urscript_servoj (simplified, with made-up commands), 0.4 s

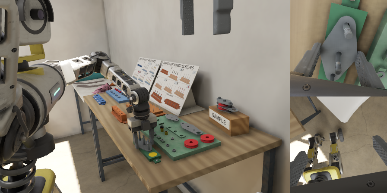R joints -22 147 49 78 -40 107 -148, 398 -243 1310, 0 0 -100, 0 -100 0, 110. L joints 98 60 -124 119 -100 65 -17, 358 260 864, 0 1 -100, 97 23 0, 58. Torso joints 432. Base. Camera 244 -584 1308, 15 95 -27, 98 -18 -9
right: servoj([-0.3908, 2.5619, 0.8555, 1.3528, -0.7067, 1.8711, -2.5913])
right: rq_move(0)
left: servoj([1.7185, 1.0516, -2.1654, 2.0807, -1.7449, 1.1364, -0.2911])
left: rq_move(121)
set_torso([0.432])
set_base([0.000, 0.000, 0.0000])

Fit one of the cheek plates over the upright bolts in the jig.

left: servoj([1.7126, 1.0495, -2.1664, 2.0771, -1.7498, 1.1308, -0.2903])
left: rq_move(86)
set_base([0.000, 0.000, 0.0001])
